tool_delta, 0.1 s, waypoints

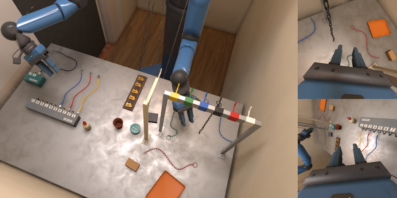R -437 840 573, 54 77 -36, -83 54 -9, 36. L 187 977 379, 23 76 -60, -89 -8 -44, 33. Base. Camera 1119, 0 89 46, 100 0 0

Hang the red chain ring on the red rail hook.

R501500500501500500500 L540528556501482513500 B500500500
